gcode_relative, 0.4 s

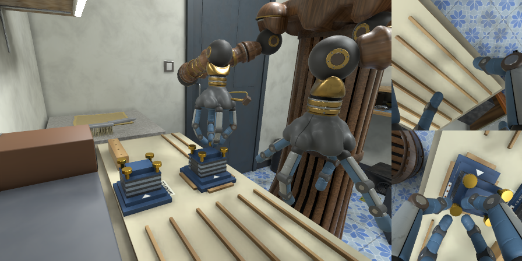R 583 79 131, 8 8 -99, 94 -34 5, 32, tips 0 -26 179, 25 -1 179, 0 26 179, -26 0 179. L 531 409 114, 0 0 -100, -100 -6 0, 88, tips 0 54 179, 146 0 158, 0 -54 179, -146 0 157. Camera 951 688 391, -42 -85 -31, -90 44 2

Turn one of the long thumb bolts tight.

T1 G91 G1 X0.4 Y-0.4 Z0.5 A-1.1 B-1.5 C17.7 S31.6
T1 M100 (index) -0.1 1.0 0.0
T2 G91 G1 X0.0 Y0.0 Z0.0 A0.0 B0.0 C0.0 S88.1
